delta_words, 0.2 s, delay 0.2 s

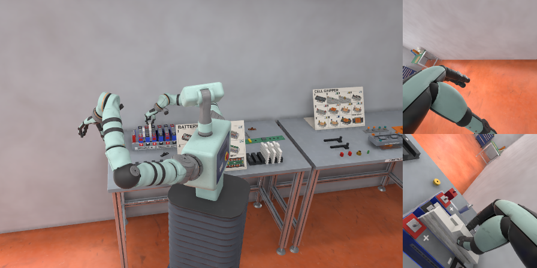R -295 1137 1968, -7 99 8, -98 -5 -19, 3, tips 13 29 104, 13 51 105, 5 38 52. L -410 760 1195, -1 100 0, 95 1 -31, 81, tips 13 10 103, 18 -89 104, 3 -90 105. Base. Camera 1287, 2 52 85, 100 -4 0

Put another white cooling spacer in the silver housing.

R right 1 down 8 near 5 tipaway 2 close 3t502512496i502489496m500500500 L right 0
